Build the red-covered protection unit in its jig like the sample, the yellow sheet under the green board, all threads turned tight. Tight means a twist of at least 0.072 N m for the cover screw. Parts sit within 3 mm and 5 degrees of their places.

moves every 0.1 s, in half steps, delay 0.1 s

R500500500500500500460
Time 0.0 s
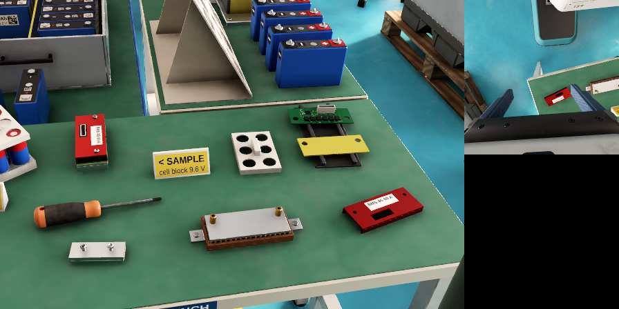C538 R595599374500600499400500494110e561489305

R496504510500502500500
R489512526500504500500
R478522547500514500500
R469534570500528500500
R463540587500542500500
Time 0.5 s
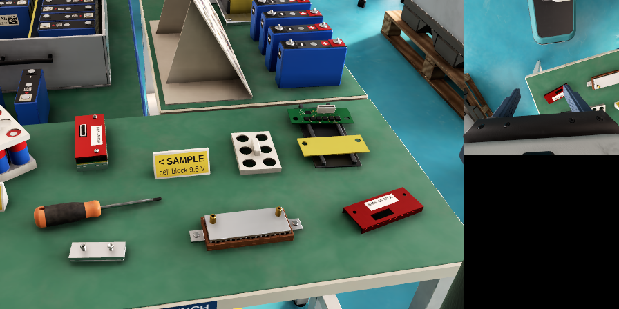C538 R592603381500600499400500501078e562489310

R458544594502550501500
R457546596502552501500
R458546594502552501500
R459544597502554501500
R459544597502554501500
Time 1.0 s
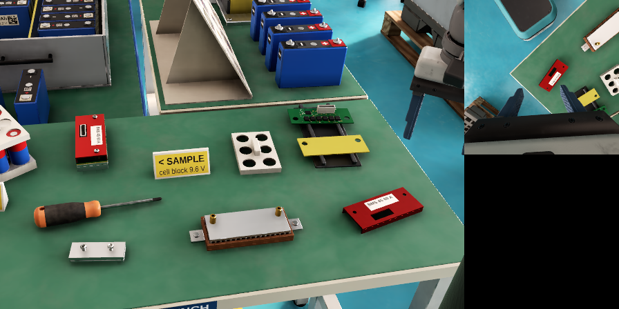C538 R581614405500600499410500545070e565495333

R457544596502554501500
R457546596502552501500
R457546596502552501500
R459544597502554501500
R459544597502554501500
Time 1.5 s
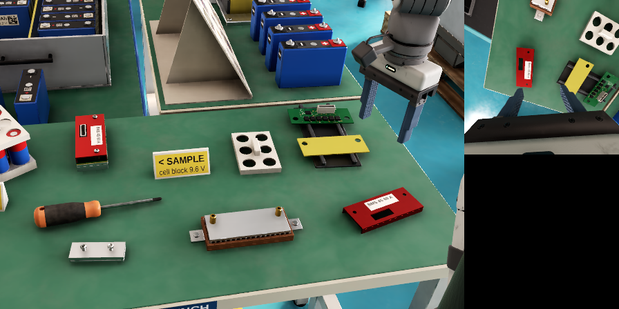C538 R570627430500600499442500581070e563508356

R457546596502552501500
R461548591501546498500
R465548584501538498500
R473546563502526501500
R486542534
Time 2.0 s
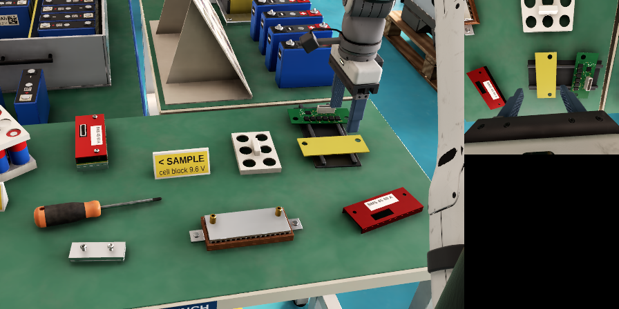C538 R559639454500600499479501598070e558526375

R497526512
R501510503
hold
R500500500
hold
R499510497
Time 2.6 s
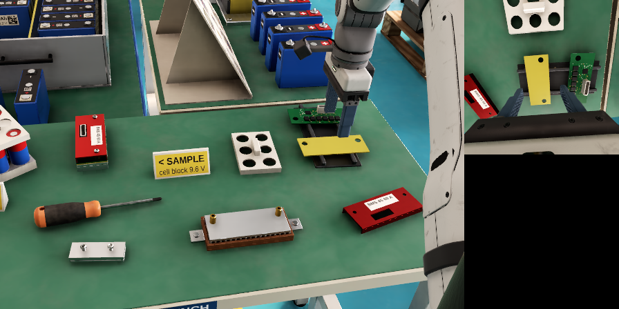C538 R558644457500600500481500598070e557532380

R501524491
R502540489500502500500
R502548492
R503546495
R502534497
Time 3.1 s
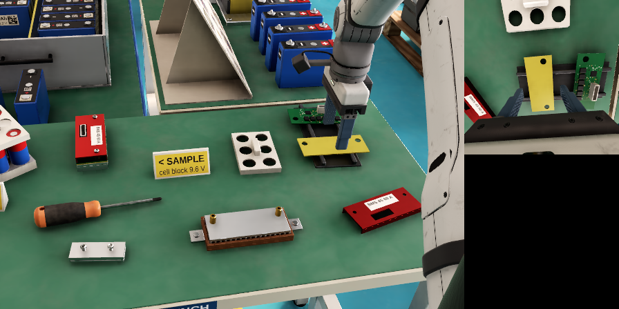C538 R558651455500600500482500598070e558535382

R501518498
R500506500
hold
hold
R498498499500500500481
hold
